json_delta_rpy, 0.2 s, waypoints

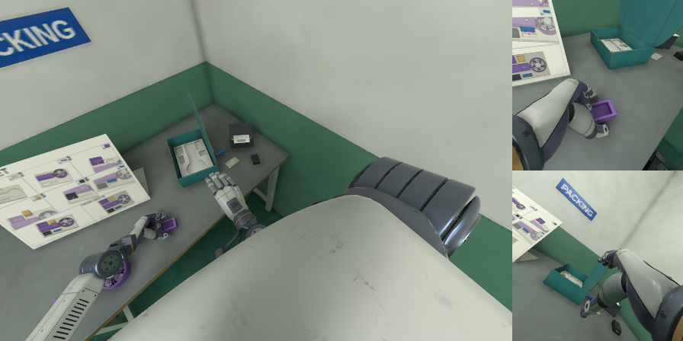R 413 -100 961, 79 0 -62, 62 0 79, 96, tips 15 -12 123, 21 106 124, 4 106 125, -13 107 122, -28 104 102. L 481 116 822, -12 -61 -79, -98 20 0, 37, tips 15 -11 124, 15 -82 125, 6 -43 75, -10 -40 66, -22 -39 59. Base. Camera 107 -42 1518, 45 -33 -83, -60 -80 0

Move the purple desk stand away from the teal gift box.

{"right": {"position": {"x": 0.0, "y": -0.5, "z": 0.2}, "index": {"index_x": 0.0, "index_y": -0.1, "index_z": 0.0}, "middle": {"middle_x": -0.1, "middle_y": -0.1, "middle_z": 0.0}, "ring": {"ring_x": -0.1, "ring_y": -0.1, "ring_z": 0.0}}, "left": {"position": {"x": 0.0, "y": -1.3, "z": -2.1}, "rotation": {"roll": 0.0, "pitch": -0.1, "yaw": 0.0}, "thumb": {"thumb_x": 0.0, "thumb_y": 0.2, "thumb_z": 0.0}, "index": {"index_x": 0.0, "index_y": -0.2, "index_z": 0.0}, "middle": {"middle_x": 0.0, "middle_y": 0.0, "middle_z": 0.1}, "ring": {"ring_x": -0.2, "ring_y": -0.4, "ring_z": 0.2}, "little": {"little_x": 0.9, "little_y": -0.4, "little_z": 0.2}}, "base": {"forward": -0.1, "left": -0.5, "turn_left": 0.0}}
